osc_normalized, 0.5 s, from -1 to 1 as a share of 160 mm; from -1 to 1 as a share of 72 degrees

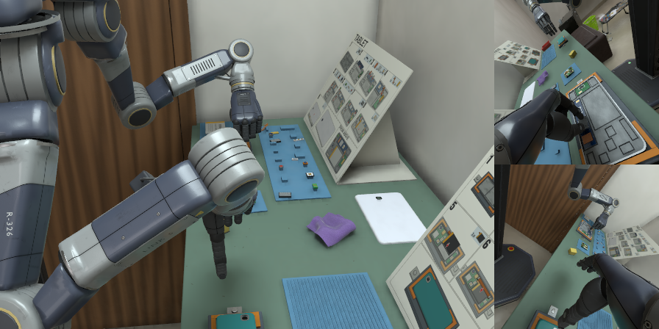R 318 -185 115, 0 9 -100, 3 100 9, 96, tips 15 -12 123, 21 106 124, 4 106 125, -13 107 122, -28 104 102. L 378 345 40, 0 -1 -100, -3 100 -1, 0, tips 14 -36 125, 22 -57 127, 7 -45 63, -10 -42 56, -22 -41 51. Base. Camera 324 -816 559, 5 90 -44, 100 -7 -3

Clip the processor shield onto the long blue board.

[0.000, 0.000, 0.000, 0.000, 0.000, 0.000, -1.00, 0.000, 0.000, 0.000, 0.000, 0.000, 0.000, 0.000, 0.000, 0.000, 0.000, 0.000, 0.000, 0.000, 0.000, 0.000, 0.012, -0.002, -0.006, 0.000, 0.000, 0.000, 1.00, -0.005, 0.064, 0.022, -0.008, -0.054, 0.024, 0.000, 0.000, 0.000, -0.001, -0.007, -0.004, -0.002, -0.006, 0.001, 0.000, 0.000, 0.000]
